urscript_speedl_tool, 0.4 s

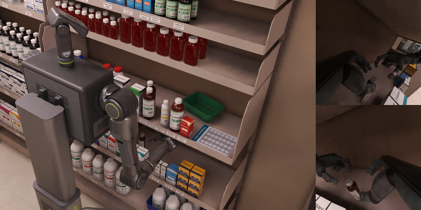R 29 1326 1480, -62 69 38, 52 -1 85, 66, tips 18 14 148, 28 98 150, 8 98 149, -12 48 78, -26 47 70. L -68 1315 1546, 51 54 -67, -84 12 -53, 44, tips 18 -25 148, 28 -86 149, 7 -87 149, -12 -48 79, -26 -47 71. Camera 2189, 2 59 81, 100 -4 0

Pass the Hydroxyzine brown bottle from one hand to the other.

speedl(in_tool([0.000, 0.000, 0.000, 0.00, 0.00, 0.00]), a=5) # right
rq_move(107) # right
set_thumb([0.000, 0.000, 0.000]) # right
set_index([0.000, 0.000, 0.000]) # right
set_middle([0.000, 0.000, 0.000]) # right
set_ring([0.000, 0.000, 0.000]) # right
set_little([0.000, 0.000, 0.000]) # right
speedl(in_tool([-0.010, -0.006, 0.069, -0.38, -0.05, 0.01]), a=5) # left
rq_move(157) # left
set_thumb([0.000, 0.000, 0.000]) # left
set_index([0.000, 0.000, 0.000]) # left
set_middle([0.000, 0.000, 0.000]) # left
set_ring([0.000, 0.000, 0.000]) # left
set_little([0.000, 0.000, 0.000]) # left
